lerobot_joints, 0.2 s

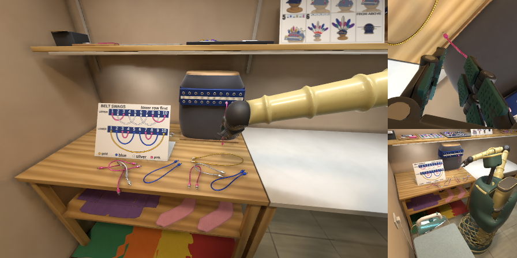R joints 155 49 39 133 -108 -67 -23, 665 -261 978, 71 -20 -68, 70 29 65, 30. Torso joints 413. Head -9 28. Camera 140 -15 1290, 87 -14 -47, -16 -99 0
{"j1.pos": 155.0, "j2.pos": 49.0, "j3.pos": 39.4, "j4.pos": 133.3, "j5.pos": -108.4, "j6.pos": -67.1, "j7.pos": -22.8, "grip.pos": 26, "t1.pos": 413.1, "pan.pos": -9.0, "tilt.pos": 28.0}

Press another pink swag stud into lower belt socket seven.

{"j1.pos": 153.2, "j2.pos": 47.2, "j3.pos": 35.3, "j4.pos": 135.0, "j5.pos": -117.6, "j6.pos": -64.9, "j7.pos": -36.0, "grip.pos": 27, "t1.pos": 413.0, "pan.pos": -8.9, "tilt.pos": 28.1}
